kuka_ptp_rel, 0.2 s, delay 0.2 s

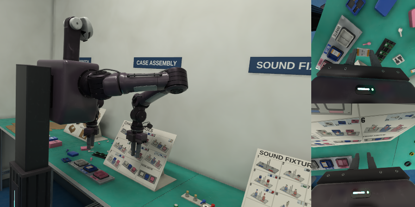R joints 107 53 -127 133 -66 -8 -15, 320 -201 149, 0 0 -100, 1 -100 0, 23. L joints 79 50 -108 131 -74 -23 -67, 287 166 102, 0 0 -100, 83 56 0, 40. Torso joints 786. Base. Camera -439 -958 550, 76 64 -12, 65 -75 8

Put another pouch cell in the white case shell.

R: PTP_REL {A1 -0.21, A2 -0.15, A3 -0.10, A4 -0.18, A5 0.18, A6 -0.17, A7 -0.06}
L: PTP_REL {A1 -2.23, A2 -3.07, A3 -2.44, A4 1.43, A5 0.58, A6 -4.28, A7 -6.19}
L: GRIP(36.9)
SET_torso({t1 1.4})
